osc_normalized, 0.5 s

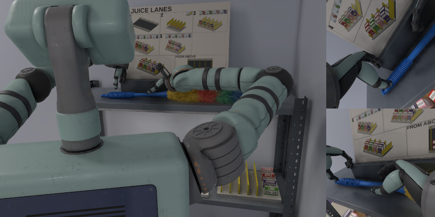R 590 -148 421, 41 76 -50, 91 -40 14, 35, tips 13 15 104, 18 64 105, 4 61 105. L 646 -23 441, 25 12 -96, -91 37 -19, 49, tips 13 -8 105, 18 -70 105, 4 -69 105. Base. Camera -430 -94 648, 95 -9 -29, -11 -99 -4

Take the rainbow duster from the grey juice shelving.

[0.028, -0.036, -0.097, 0.007, 0.007, 0.017, 0.07, 0.000, 0.000, 0.000, 0.000, 0.000, 0.000, -0.006, 0.016, 0.006, 0.082, 0.205, -0.116, 0.017, 0.121, 0.010, -0.47, 0.000, 0.000, 0.000, 0.000, 0.000, 0.000, -0.001, 0.019, -0.001, 0.000, 0.000, 0.000]
